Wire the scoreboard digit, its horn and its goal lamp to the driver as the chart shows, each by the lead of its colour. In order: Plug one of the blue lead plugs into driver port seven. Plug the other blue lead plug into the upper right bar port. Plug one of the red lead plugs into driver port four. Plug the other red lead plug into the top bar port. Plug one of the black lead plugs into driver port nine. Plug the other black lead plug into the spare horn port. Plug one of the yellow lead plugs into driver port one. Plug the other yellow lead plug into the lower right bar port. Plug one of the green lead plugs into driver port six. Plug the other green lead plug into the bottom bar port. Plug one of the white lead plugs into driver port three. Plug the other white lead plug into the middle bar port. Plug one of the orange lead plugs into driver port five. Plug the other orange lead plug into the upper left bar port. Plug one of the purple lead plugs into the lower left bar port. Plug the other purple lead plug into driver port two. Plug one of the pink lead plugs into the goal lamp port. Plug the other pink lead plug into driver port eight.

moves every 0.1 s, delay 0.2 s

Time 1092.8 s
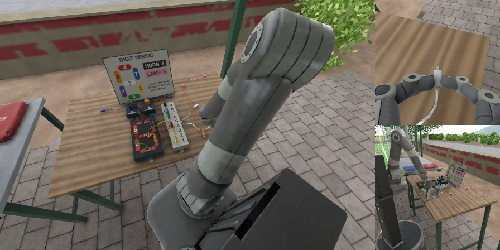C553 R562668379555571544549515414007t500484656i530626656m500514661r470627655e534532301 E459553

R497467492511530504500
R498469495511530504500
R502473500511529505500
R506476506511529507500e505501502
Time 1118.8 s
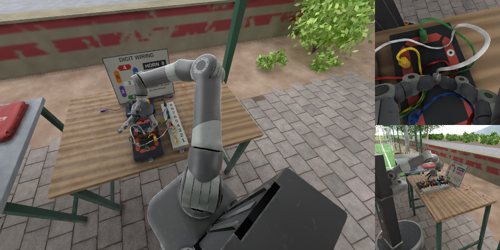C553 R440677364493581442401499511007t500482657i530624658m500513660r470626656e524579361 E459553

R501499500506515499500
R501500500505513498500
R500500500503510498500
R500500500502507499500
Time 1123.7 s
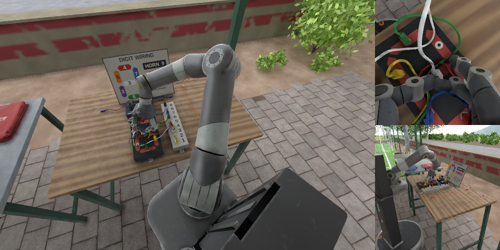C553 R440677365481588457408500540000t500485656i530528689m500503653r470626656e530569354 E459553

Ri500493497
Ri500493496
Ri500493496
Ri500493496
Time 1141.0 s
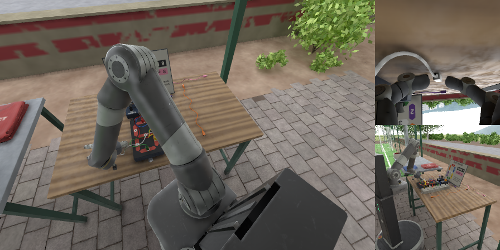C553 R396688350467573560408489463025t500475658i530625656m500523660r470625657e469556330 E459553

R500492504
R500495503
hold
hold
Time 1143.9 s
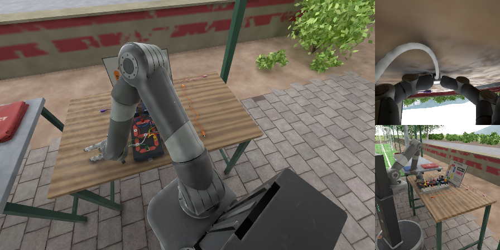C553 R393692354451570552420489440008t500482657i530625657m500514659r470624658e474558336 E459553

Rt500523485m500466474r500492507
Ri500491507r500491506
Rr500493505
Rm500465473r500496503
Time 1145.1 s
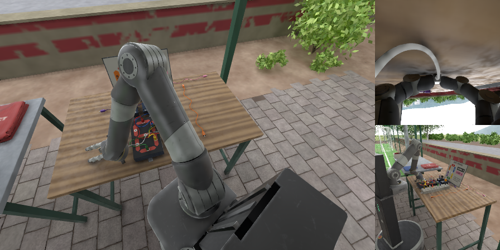C553 R393692354451570552421489440007t500483657i530629652m500514659r470620661e473558336 E459553

hold
hold
R503488500499500499500
R506477501498499499500
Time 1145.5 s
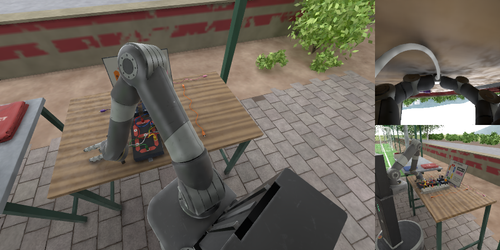C553 R393692354451570552421489440007t500483657i530627655m500514659r470626656e473558336 E459553

R507476501496498496500e526478489
R506481502493496493500e525479488
R505484503491495492500e521478483
R505484502491495492500e516481482
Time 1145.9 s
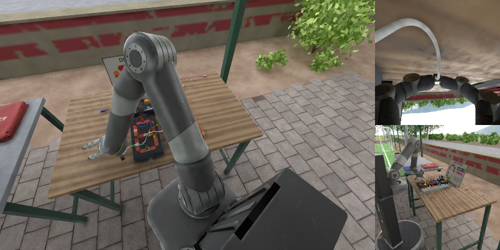C553 R396683354454576546422490438007t500483657i530626655m500513659r470626656e483549331 E459553

R504488501493496493500e511487485
R503492502494497494500e507492490
R503494502494497495500e506495495
R502494502494497495500e508498502
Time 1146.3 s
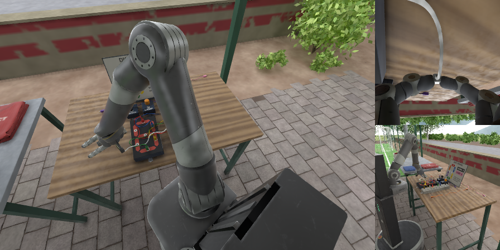C553 R398677355460585534425491434007t500483657i530626655m500513659r470626656e489543324 E459553

R502494502494497494500e511503509
R503495502494497494500e514507516
R504495501494497494500e516510522
R505493502492495491500e519518531
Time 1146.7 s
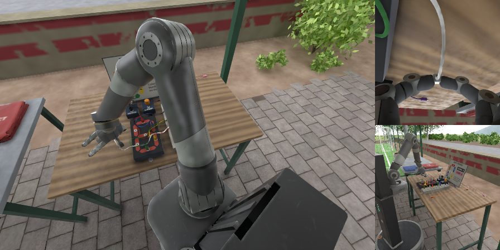C553 R399675355465591525428491431007t500483657i530626655m500513659r470626656e493543327 E460553

R506492503490494489500e518524536
R507492504489494488500e511523530
R509492504488492485500
R511491505486491481500e485519516
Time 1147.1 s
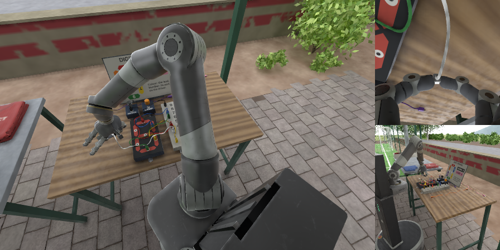C553 R402671356478597509432492427007t500483657i530626655m500513659r470626656e500552340 E459553

R514492506485490479500e469513505
R515493506485489477500e456510497
R516493506485490475500e447513493
R518495507486490474500e443517490
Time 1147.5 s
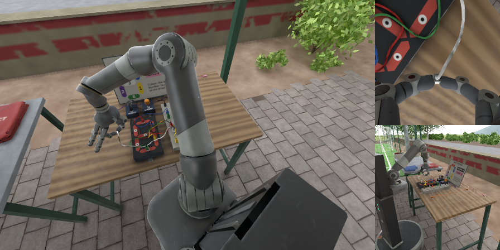C553 R409668358508599486442493419007t500483657i530626655m500513659r470626656e489558344 E459553

R520496508488490475500e446522490
R521498508490490476500
R523500508492492478500
R526503509494494482500
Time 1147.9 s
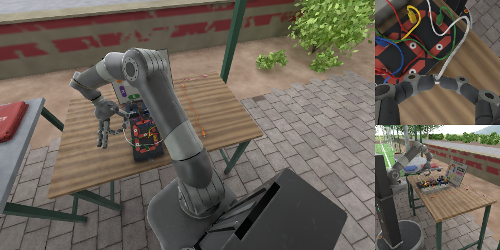C553 R418665361545584471453494412007t500483657i530626655m500513659r470626656e469567341 E459553

R527504509497496488500
R524505507499498493500
R518504505
R508502503
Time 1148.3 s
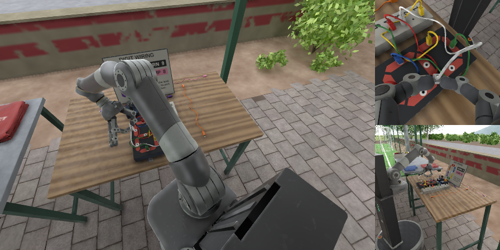C553 R429666364561573468458496409007t500483657i530626655m500513659r470626656e464572342 E459553

hold
hold
hold
R506503500
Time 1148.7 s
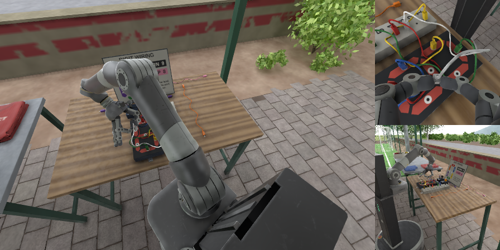C553 R431667365562572469458496409007t500483657i530626655m500513659r470626656e465571342 E459553

R511506499
R515509499
R517512499
R515513500
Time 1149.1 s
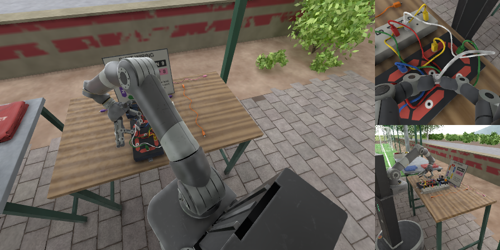C553 R436669364562572469458497409007t500483657i530626655m500513659r470626656e467570343 E459553

R511513500
R506511500
R503509500
R501508500
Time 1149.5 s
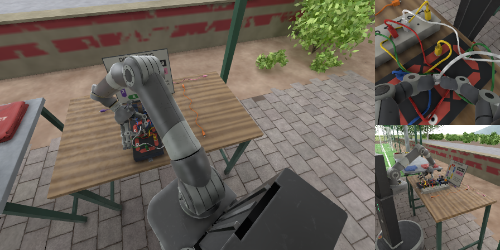C553 R441675364562572469458497409007t500483657i530626655m500513659r470626656e469571345 E459553

R501508500
R500507500
R501508500
R502509500
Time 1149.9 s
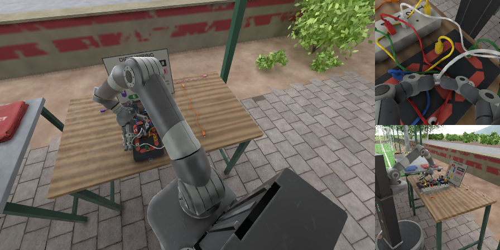C553 R441678364562572469458497409007t500483657i530626655m500514659r470626656e469572346 E460553

R502510500
R502509499500500500500
hold
hold
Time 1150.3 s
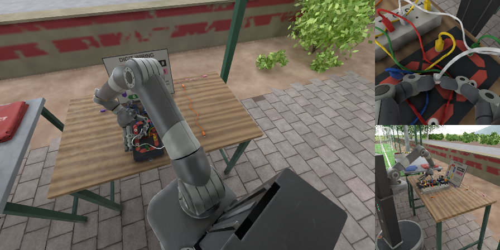C553 R441680364561573469458497409007t500483656i530626655m500514659r470626656e469573346 E460553

R501503500t500491502i500498501m500504499r500499501
R500501501t500489502m500512501
Rt500488502i500499501m500515501
R500498501t500490502
R496487503m500502501
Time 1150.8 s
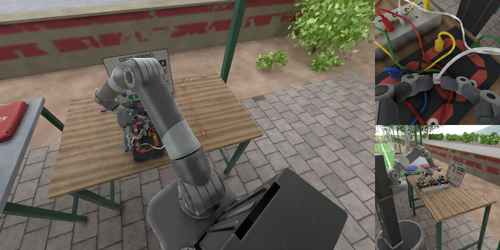C553 R441680364561573469458497409019t500477657i530624657m500519659r470625656e469573346 E459553

R491476506500501501500m500497501
R492471508502510503500t500499500m500496500e511489499
R496471509504519506500t500501500
R501472510505525508500t500504500
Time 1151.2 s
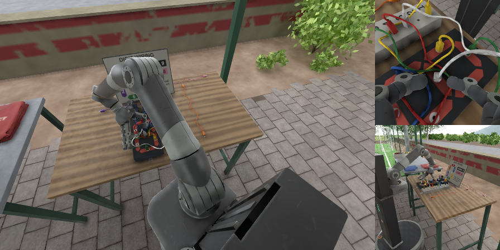C553 R438673366559574468456497410031t500470658i530625657m500525660r470625657e471570345 E459553

R504474509506528509500t500505500
R509476508507529509500
R513479508508530508500
R515482507509530507500
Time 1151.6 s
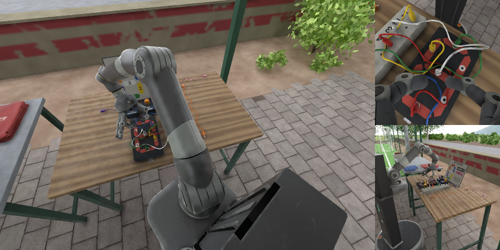C553 R438662370535583456425497434027t500473658i530625657m500523660r470625657e486559343 E460553

R517484507509529506500
R519487506510529504500
R520489506511529503500
R520491505511529502500
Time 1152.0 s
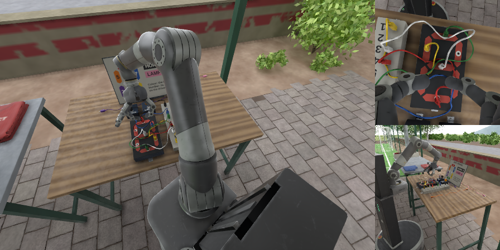C553 R445654373507591460404495474025t500475658i530625657m500523660r470625657e500546333 E460553

R521493504511529501500
R521495504511529499500
R521495503511529498500
R521496503511529497500
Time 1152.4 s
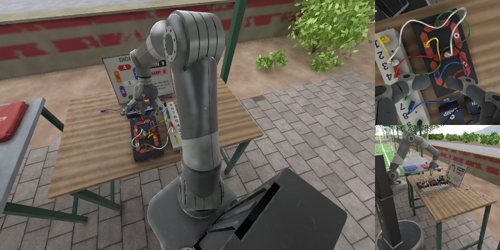C553 R453651375490597477402494518025t500475658i530625657m500523660r470625657e507535316 E459553

R521497503510528496500
R520498503509528494500
R520499503509529493500
R520499503508529492500
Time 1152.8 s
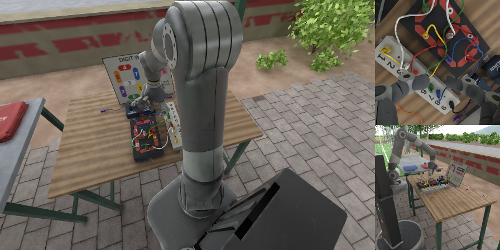C553 R463649377490599498419493559025t500475658i530625657m500523660r470625657e507530302 E459553

R520499503507529491500
R520500504506529490500
R520500504506529490500
R521501505504529489500
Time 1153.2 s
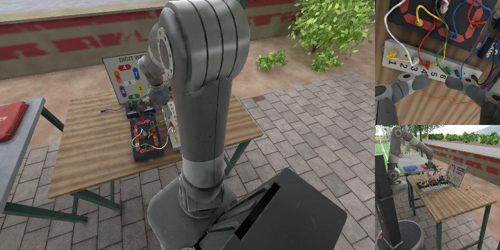C553 R472649379504599511453492588025t500475658i530625657m500523660r470625657e506528296 E459553

R522501505502529488500
R523501506501529488500
R524502505501529488500
R525503505499529488500
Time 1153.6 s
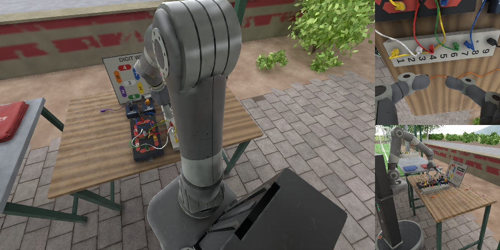C553 R483649381525596509495492600025t500475658i530625657m500523660r470625657e504530302 E459553

R527505506498529488500e494513533
R529507506496529489500
R531509505495529490500
R532512504494529490500
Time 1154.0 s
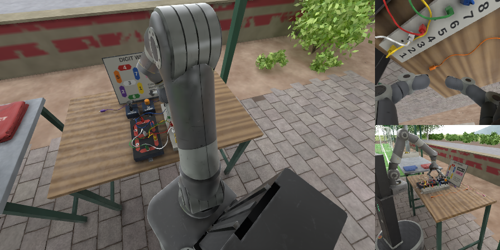C553 R495650383542590492538490592025t500475658i530625657m500523660r470625657e501535315 E460553

R534516502493529490500
R537523500492528491500
R538530497492528493500
R535537493493526494500
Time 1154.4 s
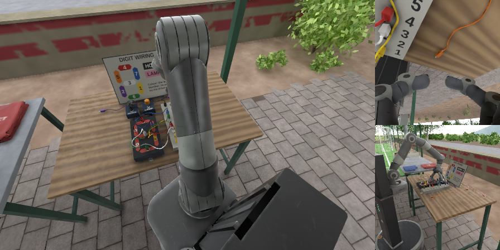C553 R510656383544582463574490566025t500475658i530625657m500523660r470625657e500546333 E460553

R530541490493522496500
R522539488495516497500
R515534488497511498500e512520520
R508527489498506499500
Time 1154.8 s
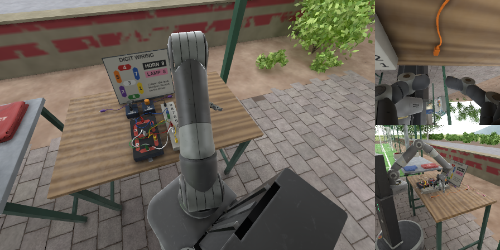C553 R524673379532573439593489536025t500475658i530625657m500523660r470625657e505559348 E460553

R505521492499503500500
R502512496
R501503499
hold
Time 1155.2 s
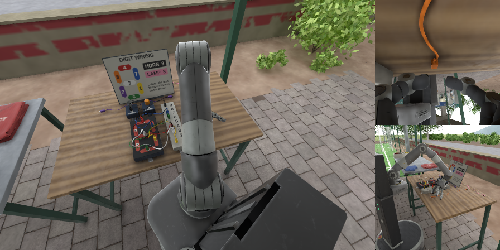C553 R528685375527570434596489527025t500475658i530625657m500523660r470625657e507565353 E459553

hold
R500504497
R501509494500501500500
R501512493
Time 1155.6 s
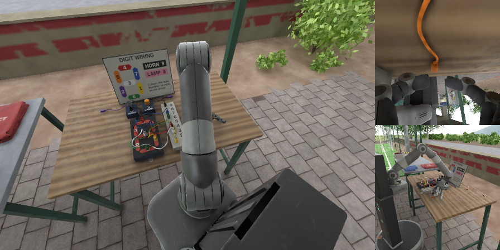C553 R528685375527570434596489528025t500475658i530625657m500523660r470625657e507564353 E459553

R501513494501501500500
R501511496501501500500
R501508498
R500505500
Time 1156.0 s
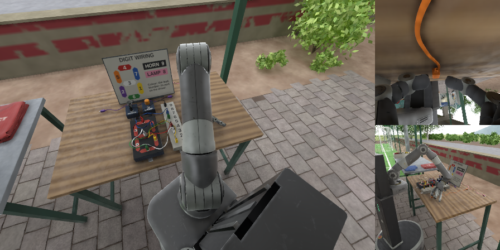C553 R528690372526571434596489526025t500475658i530625657m500523660r470625657e508566354 E459553

hold
hold
Rt500503500m500495500
hold
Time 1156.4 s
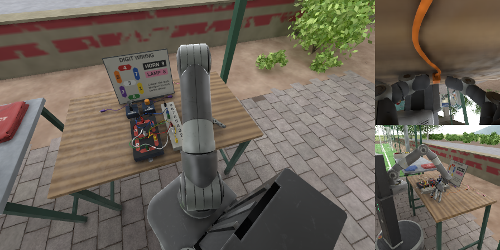C553 R528692372526571434596489526024t500475658i530625656m500523660r470625657e508567355 E459553

Rm500495500
Rt500503500m500495500
Rt500503500m500495500
Rt500503500m500495500
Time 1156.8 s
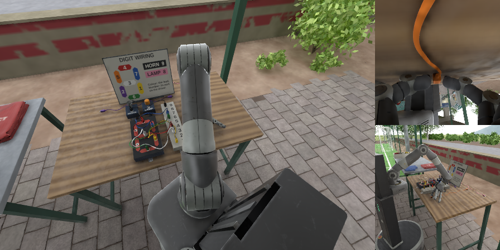C553 R528692372526571434596489525016t500478657i530625656m500518660r470625657e508567355 E459553

Rt500503501m500495500
Rt500499501m500499500
Rt500507496i500496503m500486492r500497502
Rt500516490i500493506m500473481r500494505
Rt500523485i500493506m500466472r500492506
